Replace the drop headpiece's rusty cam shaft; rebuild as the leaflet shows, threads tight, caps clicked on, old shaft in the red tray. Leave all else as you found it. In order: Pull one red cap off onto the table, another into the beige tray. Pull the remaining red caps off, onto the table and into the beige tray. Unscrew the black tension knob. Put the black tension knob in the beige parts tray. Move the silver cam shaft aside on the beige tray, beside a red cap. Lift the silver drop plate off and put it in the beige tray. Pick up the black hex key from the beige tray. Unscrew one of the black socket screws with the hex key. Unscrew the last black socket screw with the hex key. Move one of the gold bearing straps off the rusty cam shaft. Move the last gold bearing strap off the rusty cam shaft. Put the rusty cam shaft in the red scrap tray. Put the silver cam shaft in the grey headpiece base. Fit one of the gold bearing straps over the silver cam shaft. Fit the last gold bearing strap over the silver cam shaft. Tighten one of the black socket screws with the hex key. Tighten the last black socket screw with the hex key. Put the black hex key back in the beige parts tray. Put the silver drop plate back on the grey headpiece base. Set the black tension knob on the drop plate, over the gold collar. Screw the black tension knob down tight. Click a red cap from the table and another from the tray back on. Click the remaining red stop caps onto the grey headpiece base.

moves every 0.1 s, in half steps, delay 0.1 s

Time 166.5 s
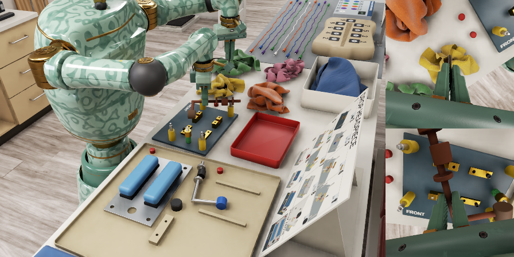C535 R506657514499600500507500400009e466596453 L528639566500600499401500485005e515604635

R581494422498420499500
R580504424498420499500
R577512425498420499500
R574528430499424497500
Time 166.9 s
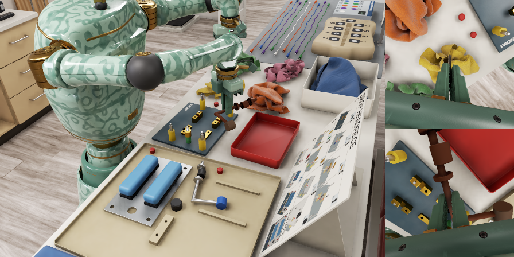C535 R523658498499600500562501422009e466594454 L528639566500600499401500485005e515604635

R566546437498432496500
R548558454497450498500
R526562476498472499500
R510554492498488499500
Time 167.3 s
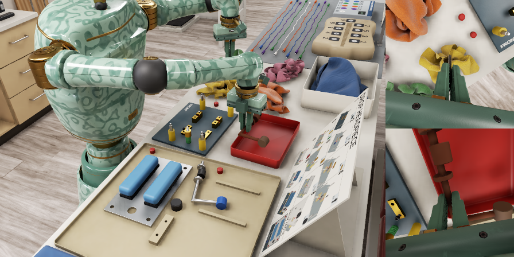C535 R534669487499600500586501449009e468601459 L528639566500600499401500485005e515604635

R502542497
R500534500
R499534502
R499522502
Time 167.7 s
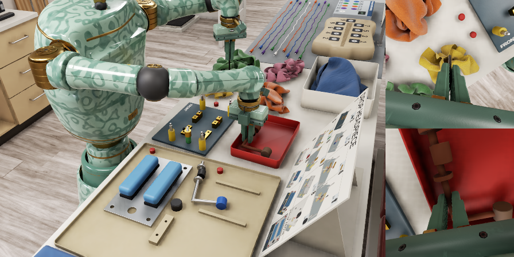C535 R534678487500600499587500451009e469606460 L528639566500600499401500485005e515604635

hold
hold
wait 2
R500500500501500498521
hold
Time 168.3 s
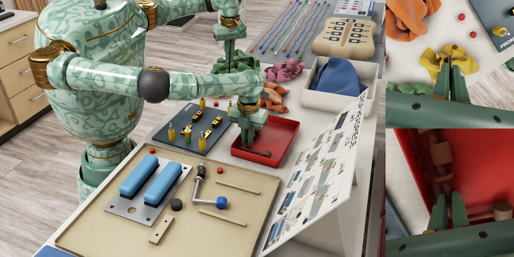C535 R534679487500600499587500451009e469607460 L528639566500600499401500485005e515604635

R497498501
hold
R498494499
R500482500
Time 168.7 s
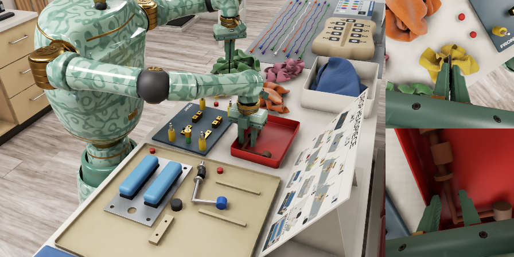C535 R534679487500600500587500451030e469607460 L528639566500600499401500485005e515604635

R499470502
R497464501
R495462497
R488456486500498500500
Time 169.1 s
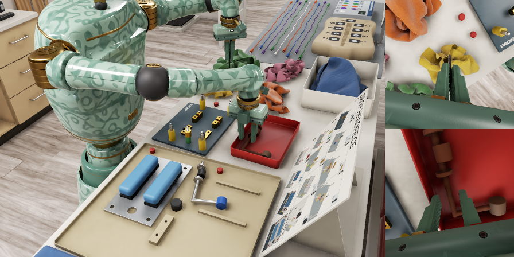C535 R534673487501600500587499451030e468602458 L528639566500600499401500485005e515604635

R472454469500494500500
R450458443499490502500
R433470421501486503500
R422480407502484501500e431482396
